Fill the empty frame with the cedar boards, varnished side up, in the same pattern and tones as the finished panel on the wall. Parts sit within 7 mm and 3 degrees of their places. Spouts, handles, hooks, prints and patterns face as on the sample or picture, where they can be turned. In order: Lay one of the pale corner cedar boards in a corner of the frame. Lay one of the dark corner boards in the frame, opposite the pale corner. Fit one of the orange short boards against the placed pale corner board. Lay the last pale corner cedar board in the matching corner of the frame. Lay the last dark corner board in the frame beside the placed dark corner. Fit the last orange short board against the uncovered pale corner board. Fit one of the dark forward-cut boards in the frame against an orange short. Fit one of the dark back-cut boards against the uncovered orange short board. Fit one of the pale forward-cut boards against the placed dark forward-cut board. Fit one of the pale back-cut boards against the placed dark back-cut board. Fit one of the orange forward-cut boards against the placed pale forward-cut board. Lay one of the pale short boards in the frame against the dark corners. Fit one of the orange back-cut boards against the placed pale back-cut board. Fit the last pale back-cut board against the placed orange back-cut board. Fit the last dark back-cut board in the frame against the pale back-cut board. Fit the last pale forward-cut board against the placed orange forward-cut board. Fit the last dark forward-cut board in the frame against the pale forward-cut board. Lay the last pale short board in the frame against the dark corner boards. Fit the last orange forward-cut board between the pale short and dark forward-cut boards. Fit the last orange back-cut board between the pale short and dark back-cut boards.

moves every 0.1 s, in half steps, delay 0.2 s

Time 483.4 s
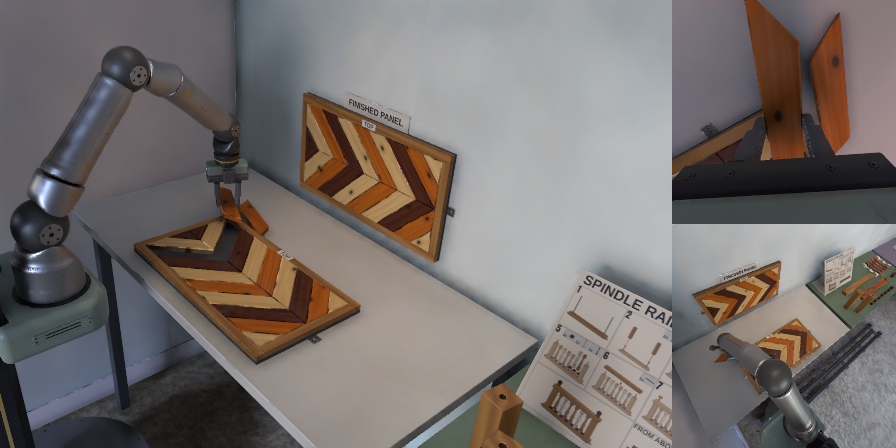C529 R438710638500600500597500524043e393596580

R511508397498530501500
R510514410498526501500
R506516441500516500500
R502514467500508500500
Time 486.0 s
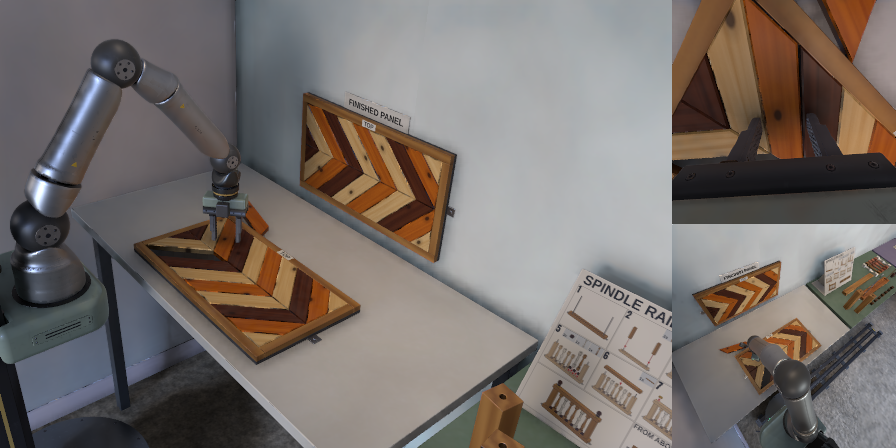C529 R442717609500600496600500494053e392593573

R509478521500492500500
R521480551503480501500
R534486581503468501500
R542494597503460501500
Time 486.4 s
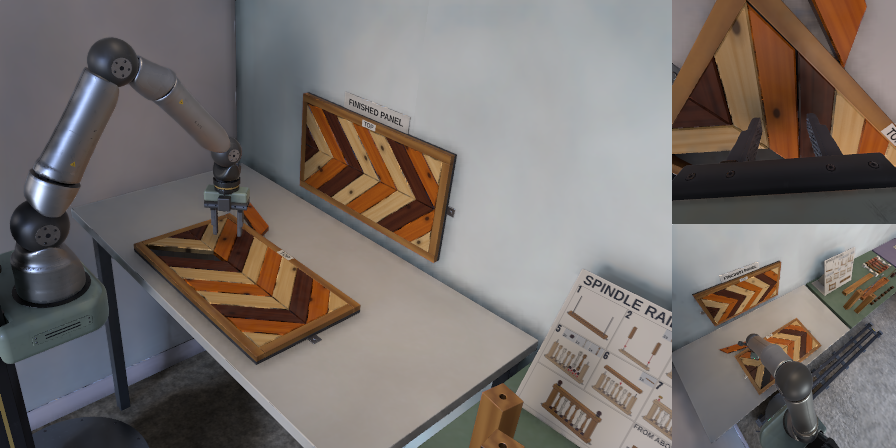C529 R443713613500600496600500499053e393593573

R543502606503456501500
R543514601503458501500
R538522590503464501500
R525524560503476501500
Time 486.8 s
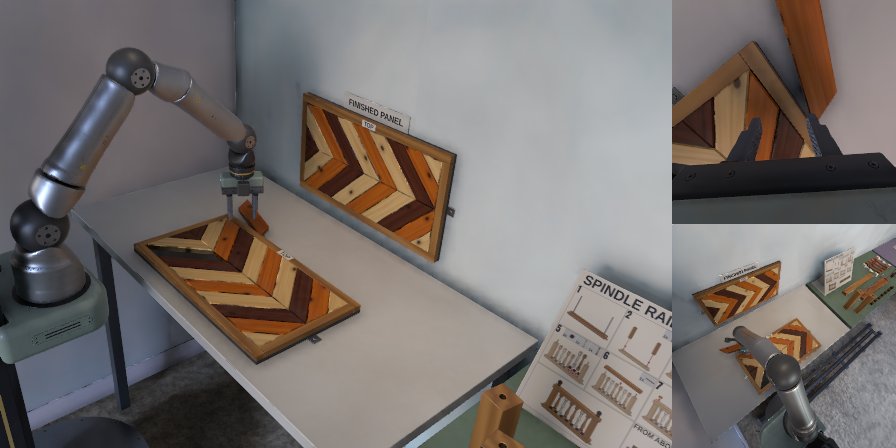C529 R452712634500600498595500530053e402603583

R514524532502488499500
R506520513502496499500
R501520504
R499520498
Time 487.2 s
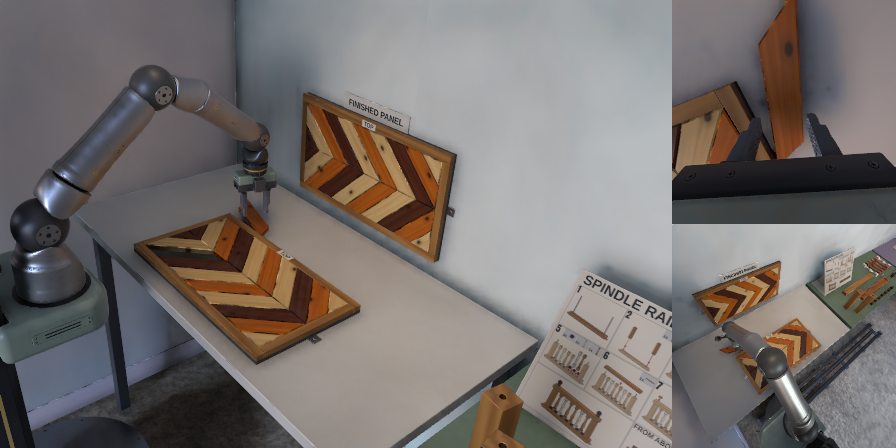C529 R457717646500600499589500545053e407610588

R501518497
R502514499
R500510500
hold
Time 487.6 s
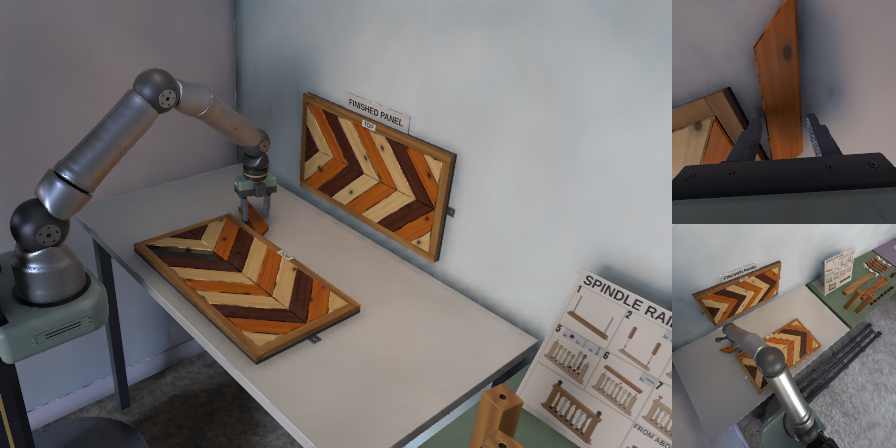C529 R457721646500600500589500545053e409612589

hold
hold
hold
R500500500500500500460
R500500500500500500460
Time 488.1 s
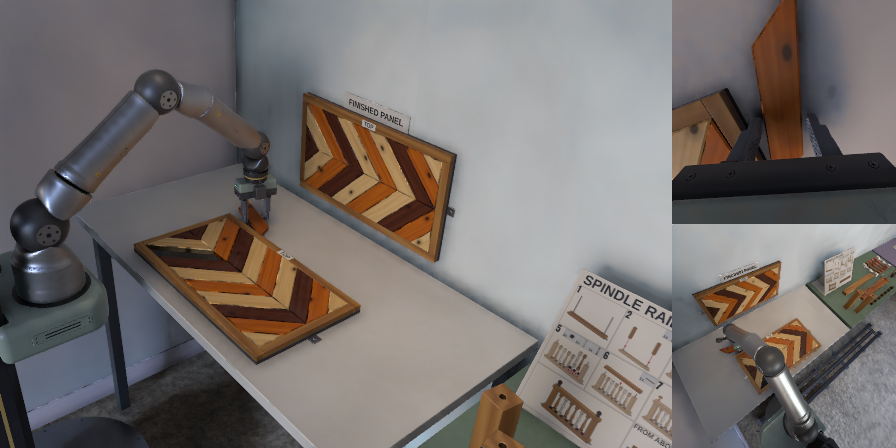C529 R457722646500600500589500545053e409612589

R500502500500500500490
R500500500500500500490
R500498500500500500490
R500488500
R499474498500498500500
R494462492500494500500
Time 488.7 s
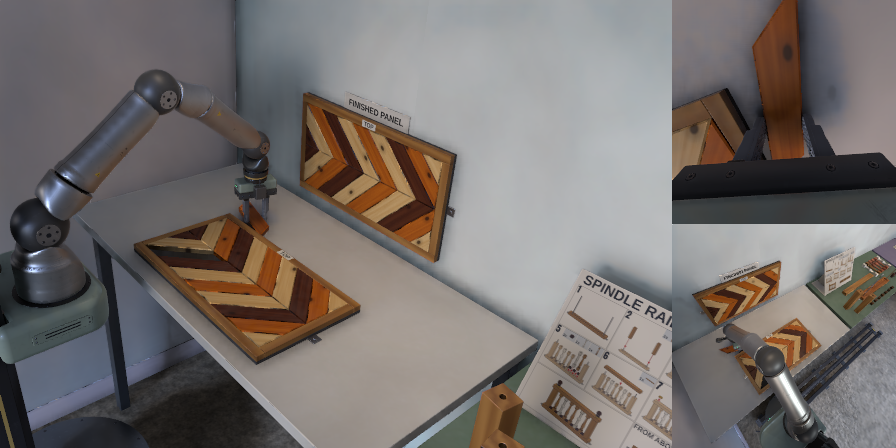C529 R457722646500600500589500545043e408612589

R490458481500490500500
R473462456500476500500
R455470432500462500500
R443480413500452500500
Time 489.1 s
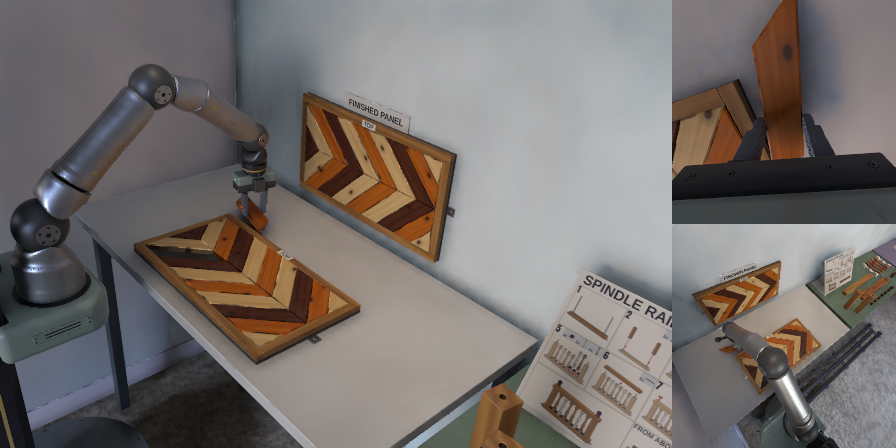C529 R455714643500600500586500551043e405605583

R438490407498448501500
R438496402498446501500
R438500402499446503500
R438502402499446503500
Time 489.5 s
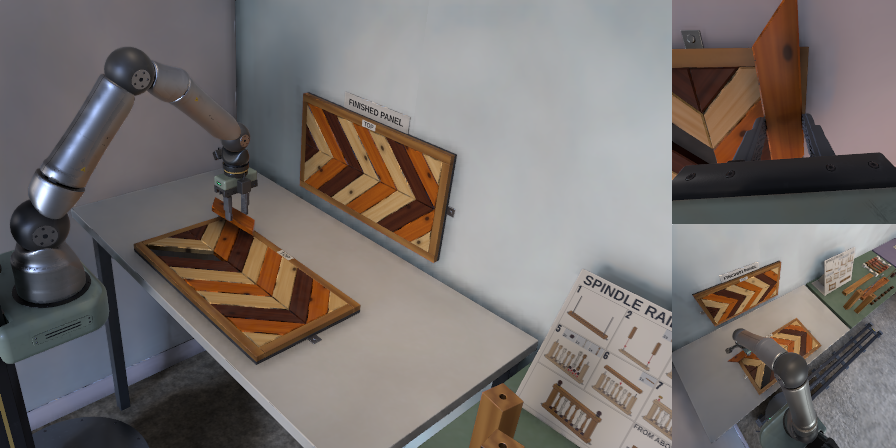C529 R443710623501600500562500579043e396593568

R438504407500446500500
R442510412500450500500
R450514420498456501500
R467516447498470501500
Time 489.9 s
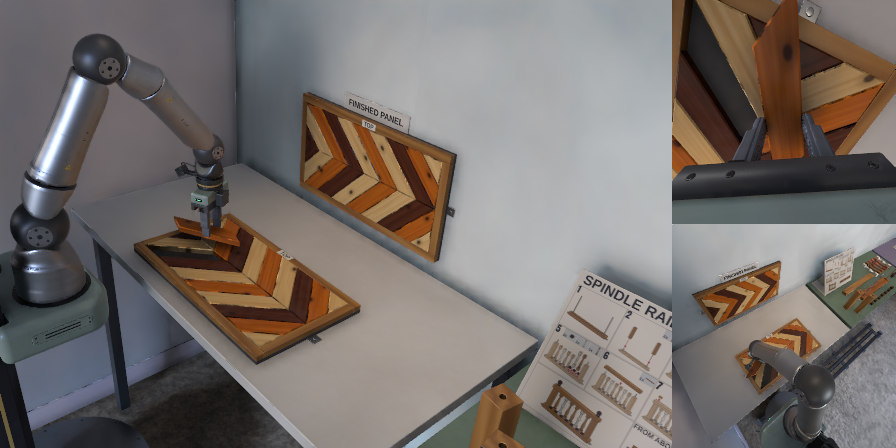C529 R429711602500600500525500597043e386585556

R482514473500484500500
R493508490
hold
hold
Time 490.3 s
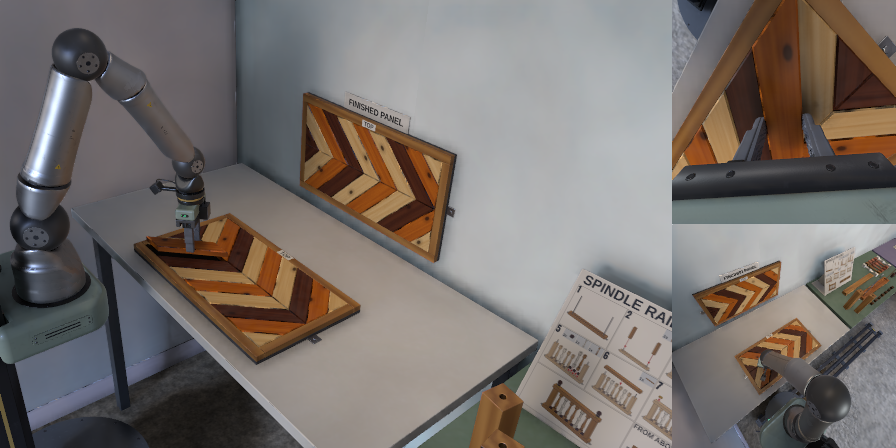C529 R423714592500600500505500600043e383584553

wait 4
R502500499
hold
hold
hold
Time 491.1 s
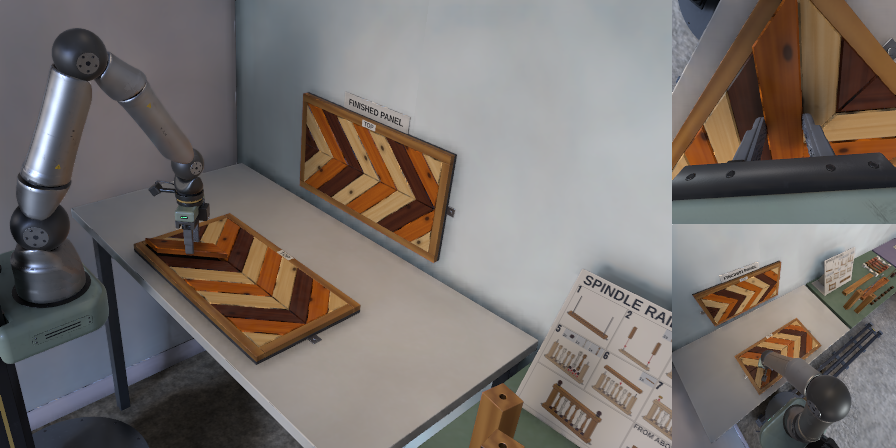C529 R423714591500600500506500600043e383584553

R498506501
R498512501
R500514500
R500512500501500497500
R498512501501500494500
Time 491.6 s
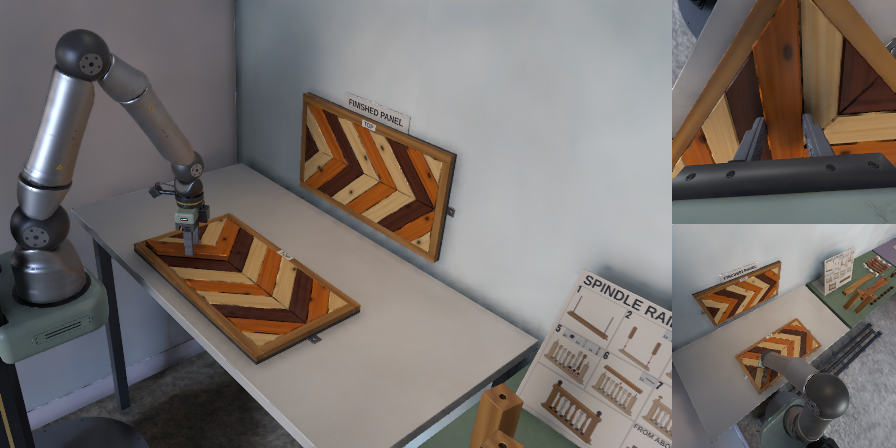C529 R423716591500600500506500600043e385585553

R498512501500500493500
R500508500
hold
R500502500
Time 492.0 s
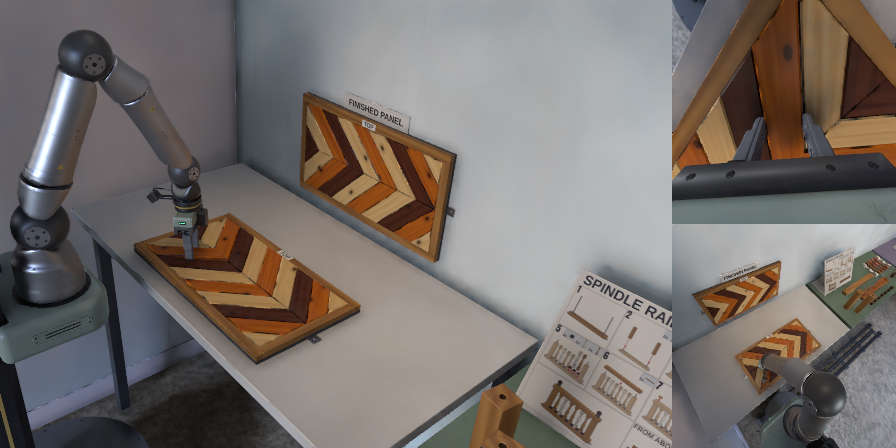C529 R423718592504600500506500600043e385585555

hold
R500502500500500500540
R500502500500500500540
R500502500500500500540
R499502498500500500527
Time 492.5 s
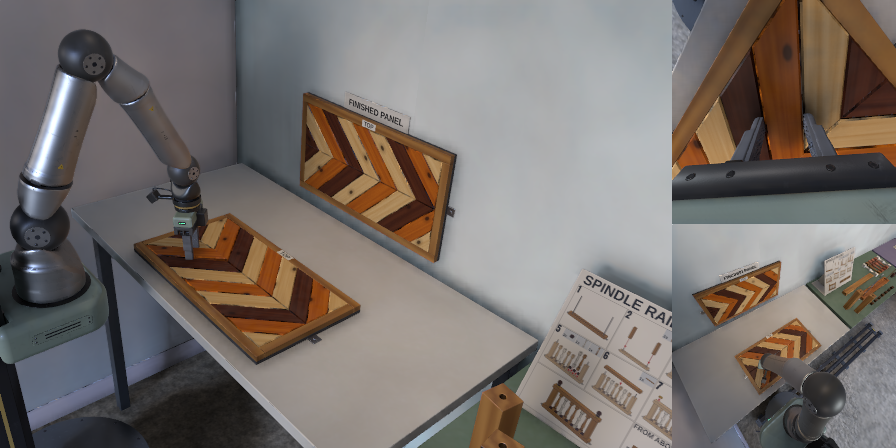C529 R423718592504600500506500600077e385585555

hold
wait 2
R500498500
R500490500
R500472500
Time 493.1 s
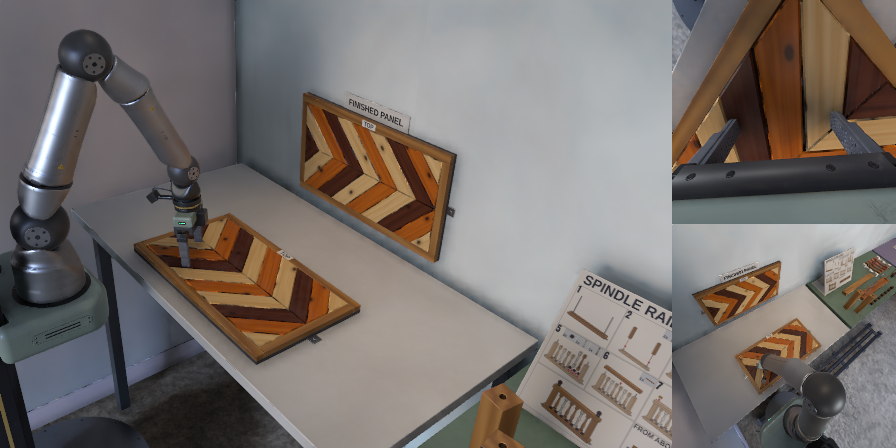C529 R423718592504600500506500600110e385585555

R500454500501500502500
R500434500
R500416500501500504500
R500410500
